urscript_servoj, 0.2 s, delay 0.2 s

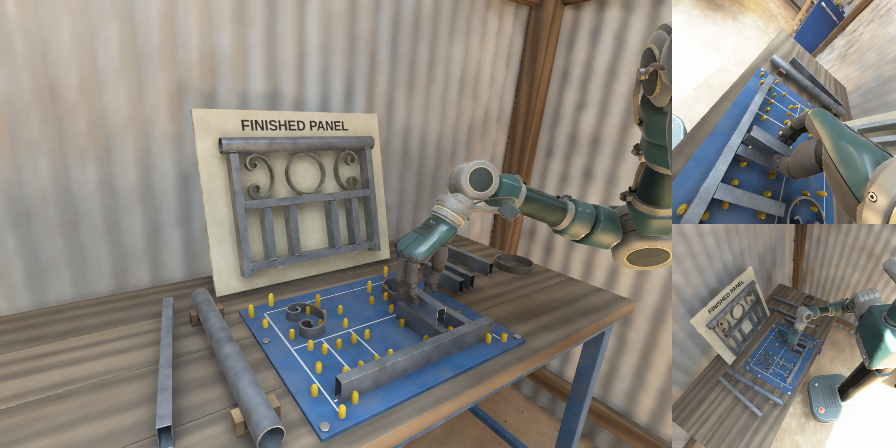R joints -16 37 3 130 55 -75 -28, 353 -183 90, 0 -1 -100, 65 76 -1, 13, tips 16 34 124, 24 62 125, 7 62 125, -10 42 56, -22 42 51. Torso joints 750. Base. Camera 265 415 400, 37 -88 -30, -92 -40 3
servoj([-0.2787, 0.6384, 0.0568, 2.2675, 0.9544, -1.3177, -0.4864])
rq_move(221)
set_thumb([0.016, 0.034, 0.124])
set_index([0.024, 0.062, 0.125])
set_middle([0.007, 0.062, 0.125])
set_ring([-0.010, 0.042, 0.056])
set_little([-0.022, 0.042, 0.051])
set_torso([0.750])
set_base([0.000, 0.000, 0.0000])

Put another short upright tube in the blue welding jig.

servoj([0.0123, 0.5235, -0.1973, 2.1260, 0.8395, -1.3837, -0.4549])
rq_move(255)
set_thumb([0.017, 0.048, 0.119])
set_index([0.023, 0.055, 0.123])
set_middle([0.006, 0.055, 0.122])
set_ring([-0.011, 0.043, 0.056])
